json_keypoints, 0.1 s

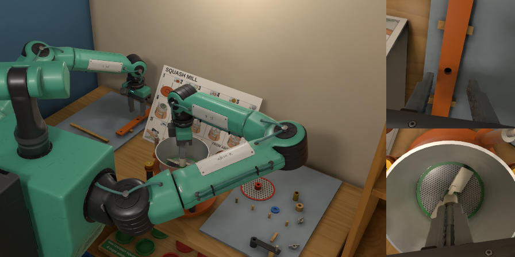R 477 -187 172, 1 0 -100, -85 -52 -1, 9. L 756 149 66, 0 0 -100, 15 99 0, 46. Base. Camera -575 -683 1108, 74 33 -58, 42 -91 3
{"right": {"points": [475.8, -187.3, 291.5, 488.9, -179.9, 171.6, 464.2, -195.0, 171.5]}, "left": {"points": [755.1, 148.9, 185.5, 760.8, 182.2, 65.7, 750.5, 116.5, 65.4]}, "base": [0.0, 0.0, 0.000]}

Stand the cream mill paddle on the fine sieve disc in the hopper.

{"right": {"points": [475.8, -187.3, 291.6, 496.5, -175.5, 171.7, 456.5, -199.9, 171.5]}, "left": {"points": [755.2, 149.0, 185.5, 760.9, 182.3, 65.7, 750.6, 116.6, 65.4]}}
